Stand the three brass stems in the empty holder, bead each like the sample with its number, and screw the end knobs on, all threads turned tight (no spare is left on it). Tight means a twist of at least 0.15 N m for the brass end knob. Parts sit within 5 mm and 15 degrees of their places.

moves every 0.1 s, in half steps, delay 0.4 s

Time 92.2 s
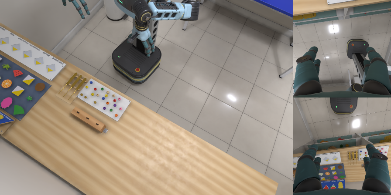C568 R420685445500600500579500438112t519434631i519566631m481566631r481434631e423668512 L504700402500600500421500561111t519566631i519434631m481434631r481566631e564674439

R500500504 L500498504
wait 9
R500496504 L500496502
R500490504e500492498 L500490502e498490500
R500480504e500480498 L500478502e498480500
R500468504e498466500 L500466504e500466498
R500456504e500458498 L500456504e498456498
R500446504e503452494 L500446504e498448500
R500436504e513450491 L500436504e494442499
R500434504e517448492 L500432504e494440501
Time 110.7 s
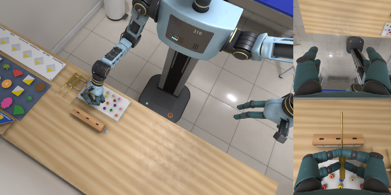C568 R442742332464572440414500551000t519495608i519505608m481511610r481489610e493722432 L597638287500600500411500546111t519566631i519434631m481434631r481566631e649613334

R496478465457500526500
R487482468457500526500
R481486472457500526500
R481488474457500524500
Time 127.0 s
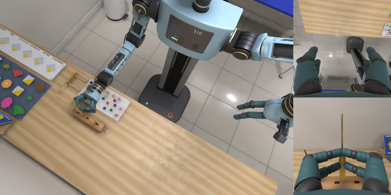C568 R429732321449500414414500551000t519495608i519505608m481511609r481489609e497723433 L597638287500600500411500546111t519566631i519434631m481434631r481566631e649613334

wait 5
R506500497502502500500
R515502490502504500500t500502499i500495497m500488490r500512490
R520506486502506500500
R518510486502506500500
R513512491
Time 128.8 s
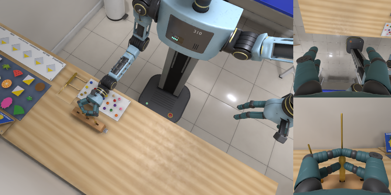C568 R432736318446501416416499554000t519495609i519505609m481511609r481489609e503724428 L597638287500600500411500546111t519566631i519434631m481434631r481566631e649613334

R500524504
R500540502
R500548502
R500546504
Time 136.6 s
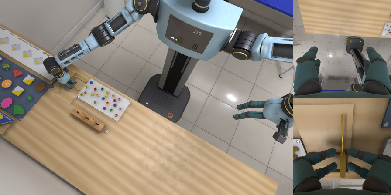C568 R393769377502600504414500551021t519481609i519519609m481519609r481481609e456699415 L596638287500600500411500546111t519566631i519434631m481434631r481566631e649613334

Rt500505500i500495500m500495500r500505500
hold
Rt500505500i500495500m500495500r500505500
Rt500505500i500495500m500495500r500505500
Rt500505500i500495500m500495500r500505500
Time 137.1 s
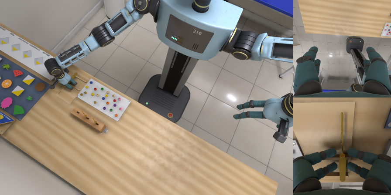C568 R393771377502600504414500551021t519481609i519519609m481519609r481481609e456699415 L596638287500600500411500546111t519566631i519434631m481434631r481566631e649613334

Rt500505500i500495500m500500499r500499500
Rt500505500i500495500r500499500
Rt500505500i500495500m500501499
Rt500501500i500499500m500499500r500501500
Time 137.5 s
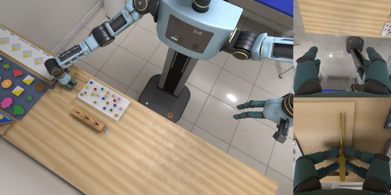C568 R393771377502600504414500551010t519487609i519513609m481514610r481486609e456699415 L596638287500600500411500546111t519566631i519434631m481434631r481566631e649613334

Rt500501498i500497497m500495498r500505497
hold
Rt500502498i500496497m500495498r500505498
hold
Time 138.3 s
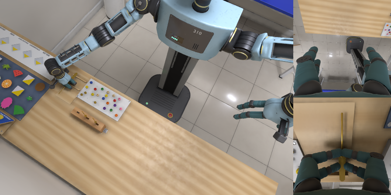C568 R393771377502600504414500551000t519495607i519505607m481511608r481489608e456699415 L597638287500600500411500546111t519566631i519434631m481434631r481566631e649613334

Ri500496498m500493495
R502492500t500503498i500495497m500492494r500508495
R502474500m500491494r500508494
R503454494491500505500i500494496m500491493r500509494
R507442489481500512500m500490493r500509493
R518440480468500519500e528540573
R529442469461500522500e538544575
R539446458459500524500
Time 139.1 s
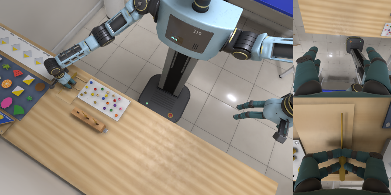C568 R393767376501600503414500551000t519495608i519505608m481511609r481489609e456700417 L596638287500600500411500546111t519566631i519434631m481434631r481566631e649613334

R548450449457500524500
R555454441457500524500
R563456436457498524500
R566456433457500524500
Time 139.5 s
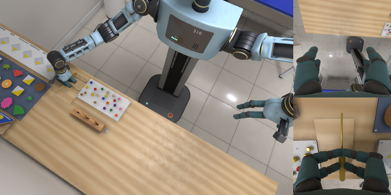C568 R396759372491599486414499551000t519495608i519505608m481511609r481489609e460705426 L596638287500600500411500546111t519566631i519434631m481434631r481566631e649613334

R566456433457500524500
R564458432457500524500
R560462432457500524500
R551464435455500523500
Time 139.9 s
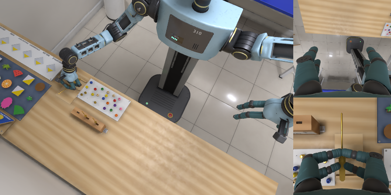C568 R405751361477590463414499550000t519495608i519505608m481511609r481489609e470713434 L596638287500600500411500546111t519566631i519434631m481434631r481566631e649613334

R541466440455500525500
R530468449457500526500
R517472456457498526500i500495497m500490492r500510493
R504474460457498524500
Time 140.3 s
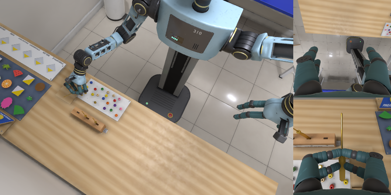C568 R415743349465574442414499551000t519495608i519505608m481511609r481489609e483719437 L596638287500600500411500546111t519566631i519434631m481434631r481566631e649613334

R494478465457500524500
R487480468457500526500
R485484472457500526500
R485486474459500526500
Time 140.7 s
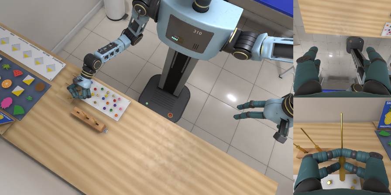C568 R420737338456548424414500550000t519495608i519505608m481511609r481489609e494722437 L597638287500600500411500546111t519566631i519434631m481434631r481566631e649613334

R484488478461500522500
R484488482466500518500
R487492487472500515500
R491494493483500510500
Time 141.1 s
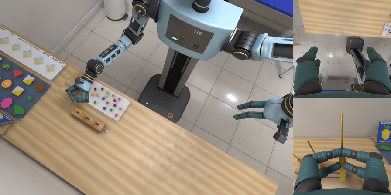C568 R417733332451521416414500550000t519495608i519505608m481511609r481489609e492721439 L597638287500600500411500546111t519566631i519434631m481434631r481566631e649613334

R496498496491500507500
R498500498
R500502498
R500502500t500503498m500489491r500510492
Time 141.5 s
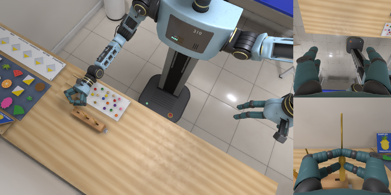C568 R415732329449503414414500551000t519495608i519505608m481511609r481489609e484718441 L596638287500600500411500546111t519566631i519434631m481434631r481566631e649613334

hold
hold
hold
R509500495
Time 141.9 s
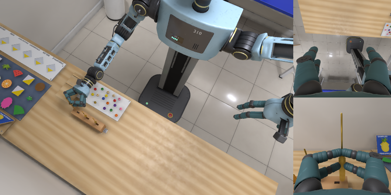C568 R415732329449500414414499551000t519495608i519505608m481511609r481489609e480717441 L597638287500600500411500546111t519566631i519434631m481434631r481566631e649613334

R515500490500500498500
R518506486502498498500
R518510486
R511512491
R506514497
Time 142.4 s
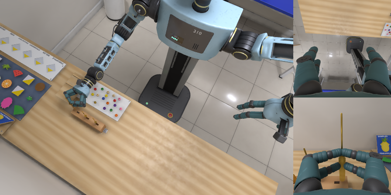C568 R415732328450500414414499550000t519495608i519505608m481511609r481489609e481718440 L596638287500600500411500546111t519566631i519434631m481434631r481566631e649613334

R504514500
R502514502i500496498
R500510502
R500506502
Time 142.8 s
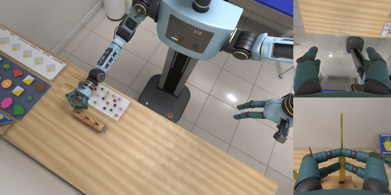C568 R418734326450501413413500550000t519495608i519505608m481511609r481489609e482718439 L597638287500600500411500546111t519566631i519434631m481434631r481566631e649613334

Rm500489490r500510491
Rt500503498
hold
R502500502
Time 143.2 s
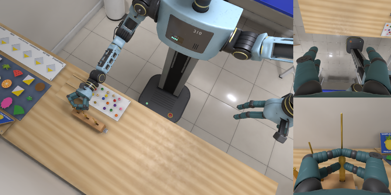C568 R418736326450501413413499550000t519495608i519505608m481511609r481489609e481718439 L596638287500600500411500546111t519566631i519434631m481434631r481566631e649613334

R502510502500500498500
R502522502
R500538502
R502548502
R502548502
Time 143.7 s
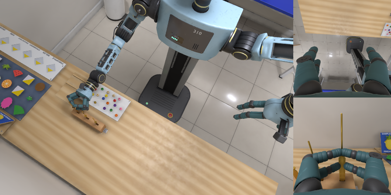C568 R418737326450501413413500550000t519495608i519505608m481511608r481489609e481718439 L596638287500600500411500546111t519566631i519434631m481434631r481566631e649613334

R502538502
R502526502
R502516502
hold
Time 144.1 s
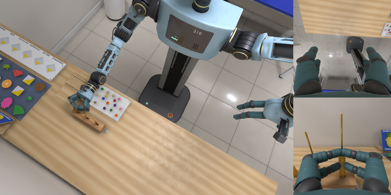C568 R418742325450501413413500550000t519495608i519505608m481511608r481489609e479717438 L596638287500600500411500546111t519566631i519434631m481434631r481566631e649613334

hold
hold
hold
R500500502500500500500
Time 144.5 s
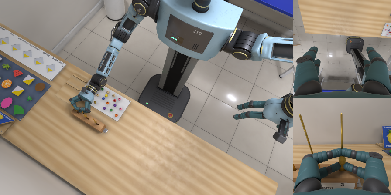C568 R418748325450501413413500550000t519495608i519505609m481511608r481489609e477717436 L596638287500600500411500546111t519566631i519434631m481434631r481566631e649613334

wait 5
Rt500502498i500497498
Rt500501498i500498498
Rt500500499i500499498m500492493r500508494
R502502502t500498500i500502500m500498498r500502498
R502502504t500496500i500505500m500501500r500499500
Rt500493500i500507500m500504500r500496500
R502500504t500491500i500509500m500506500r500494500
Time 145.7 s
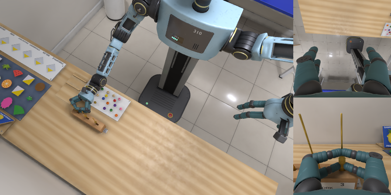C568 R418748325450501413413500550000t519495608i519505608m481511608r481489608e477717436 L597638287500600500411500546111t519566631i519434631m481434631r481566631e649613334

Rt500484501i500517501m500513501r500487501
Ri500514501m500509501r500491501
hold
Rt500498500i500504500r500498500
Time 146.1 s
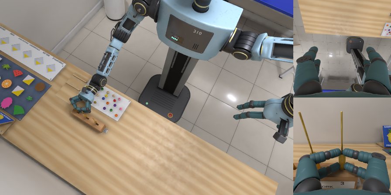C568 R418748326450502413413500550004t519489608i519510608m481513608r481487608e477717436 L596638287500600500411500546111t519566631i519434631m481434631r481566631e649613334

Ri500501500
hold
Ri500499500
hold
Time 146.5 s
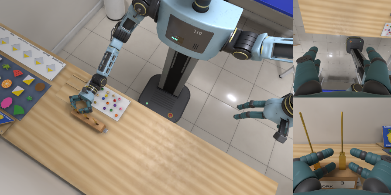C568 R418748326450501413413500550032t519475609i519524609m481522609r481478609e477717436 L597638287500600500411500546111t519566631i519434631m481434631r481566631e649613334

Rt500501500
R502498504i500499500
R503498506
R507498513
R515498526
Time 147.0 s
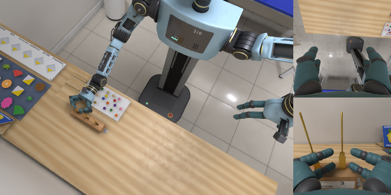C568 R418748326450501413413500550032t519476609i519524609m481523609r481477609e477717436 L597638287500600500411500546111t519566631i519434631m481434631r481566631e649613334

R524498541502500498500
R532498556509500495500
R536494560517500490500
R531492552524500486500
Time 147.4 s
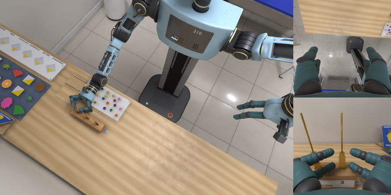C568 R419748327450501413413500550030t519477609i519523609m481523609r481477609e478717438 L596638287500600500411500546111t519566631i519434631m481434631r481566631e649613334

R524488541526500485500
R515490528524500486500
R510492521519500490500
R505496513513500493500
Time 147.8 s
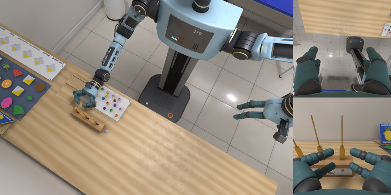C568 R424748336450509414413500550030t519477609i519523609m481523609r481477609e487718448 L596638287500600500411500546111t519566631i519434631m481434631r481566631e649613334

R501498508
hold
hold
hold
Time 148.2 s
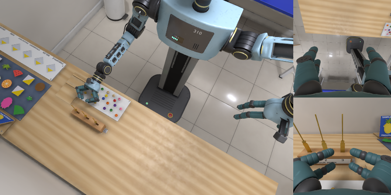C568 R427747340452525416413500550030t519477609i519523609m481523609r481477609e499721447 L597638287500600500411500546111t519566631i519434631m481434631r481566631e649613334

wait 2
Rt500498503i500502503m500503503r500498503
Rt500488514i500512514m500513514r500488514
Rt500474521i500528521m500528521r500472521
Rt500466518i500537518m500537518r500463518
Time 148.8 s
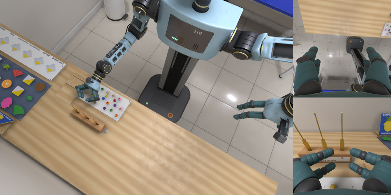C568 R427747341452527416413500550030t519477609i519523609m481523609r481477609e499721447 L597638287500600500411500546111t519566631i519434631m481434631r481566631e649613334

Rt500472509i500532510m500532510r500467510
hold
Rt500492500i500509500m500509500r500491500
hold
hold
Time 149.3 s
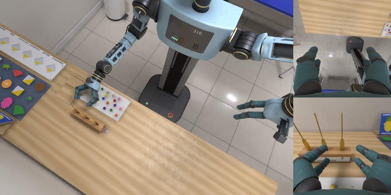C568 R427747341452527416413500550077t519452629i519546629m481546629r481454629e499721447 L597638287500600500411500546111t519566631i519434631m481434631r481566631e649613334

L500502502
R500498502e506510497 L500508502e498508500
Re511522493 L500518502e498518500
Re515534492 L502526504e498528500
Re517542492 L502534504e500536500
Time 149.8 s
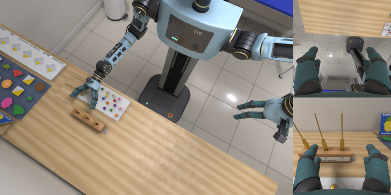C568 R427747341452527416413500550112t519434631i519566631m481566631r481434631e499721447 L597638287500600500411500546111t519566631i519434631m481434631r481566631e649613334

Re517546490 L502540504e500542500
Re515550490 L500544502e498546498
Re513552489 L500546502e498548498
Re511552489 L500546502e498548500
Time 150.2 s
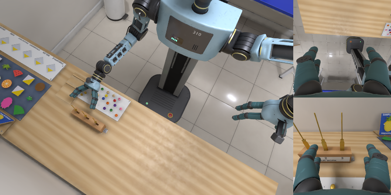C568 R427747341452527416413500550112t519434631i519566631m481566631r481434631e501724446 L596641287500600500411500546111t519566631i519434631m481434631r481566631e649615334

Re509548489 L500542502e498544500
Re507540491 L500534504e498536500
R502500502e505530492 L502526504e500528500
Re502520496 L502516504e500518500
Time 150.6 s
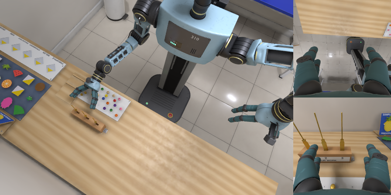C568 R427747341452527416413500550112t519434631i519566631m481566631r481434631e503732445 L597649287500600500411500546111t519566631i519434631m481434631r481566631e649623334

hold
L500502502
hold
hold
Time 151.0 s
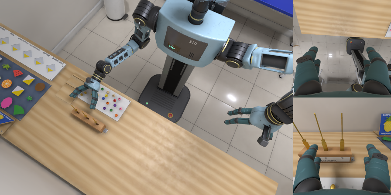C568 R427747341452527416413500550112t519434631i519566631m481566631r481434631e505739443 L597655287500600500411500546111t519566631i519434631m481434631r481566631e649630334

hold
R516502498508498497500t500503500i500496500m500496500r500504500
R535504494517494492500t500512500i500488500m500488500r500512500
R555506490528490485500i500488500m500488500
R566508487534486482500t500510500i500489500m500489500r500511500
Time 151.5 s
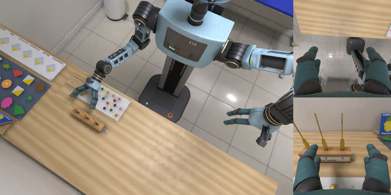C568 R427747341452526416413500550112t519434631i519566631m481566631r481434631e505740443 L597656287500600500411500546111t519566631i519434631m481434631r481566631e649631334

R568510487536480482500t500510500i500489500m500489500r500511500
R564510489534474486500t500510500i500489500m500489500r500511500
R557510492532468487500t500510500i500489500m500489500r500511500
R553508492531466489500t500510500i500489500m500489500r500511500
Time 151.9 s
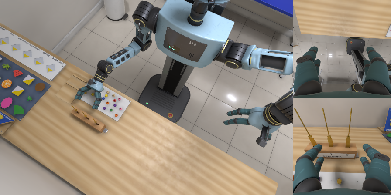C568 R435748339458541419411500545092t519446632i519554631m481554631r481445631e508741439 L597656287500600500411500546111t519566631i519434631m481434631r481566631e649631334

R549514491529464491500t500510500i500489500m500489500r500511500
R545520491527466493500t500510500i500489500m500489500r500511500
R533532495519476496500t500511499i500488499m500488499r500511499
R518540500510486497500t500512499i500488499m500488499r500512499
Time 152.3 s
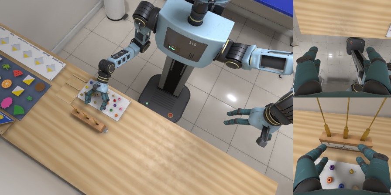C568 R444750337473557422405499533071t519457632i519544631m481544631r481456632e505741438 L597656287500600500411500546111t519566631i519434631m481434631r481566631e649631334

R508536501t500513500i500488500m500488500r500512500
R504522502t500502500i500498500m500498500r500502500
R500510502t500504499i500493499m500493499r500507499
R500504502t500503500i500495500m500495500r500505500
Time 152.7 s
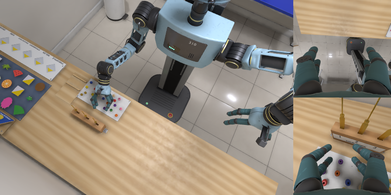C568 R452756336488569428401499515041t519471631i519529631m481529631r481470631e498741437 L597656287500600500411500546111t519566631i519434631m481434631r481566631e649631334

Ri500495500m500495500r500505500
Rt500501500i500498500m500498500r500502500
R500500502t500507498i500490497m500490497r500510497
Rt500501500i500499500m500499500r500501500
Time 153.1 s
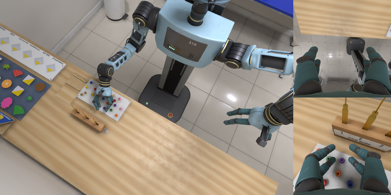C568 R452759336490569429401500514027t519478631i519522631m481522631r481478631e498741437 L597656287500600500411500546111t519566631i519434631m481434631r481566631e649631334

hold
hold
hold
hold
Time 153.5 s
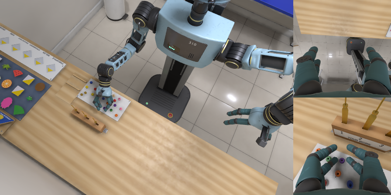C568 R452759336490569429401500514017t519483630i519516630m481516630r481483630e498741437 L597656287500600500411500546111t519566631i519434631m481434631r481566631e649631334

R498500502
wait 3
R501506506490500501500
R501512508479500504500
R503518512469500505500
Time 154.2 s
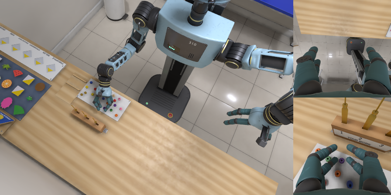C568 R452759336490569429401500514021t519481631i519518631m481518631r481481631e498741437 L597656287500600500411500546111t519566631i519434631m481434631r481566631e649631334

R501520512469500505500
R499518508477500504500
R498516504
R500510500
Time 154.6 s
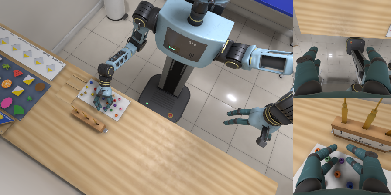C568 R452760336489564424401499514021t519481631i519518631m481518631r481481631e500741439 L597656287500600500411500546111t519566631i519434631m481434631r481566631e649631334

hold
hold
hold
R502500502t500505500i500496500m500496500r500504500
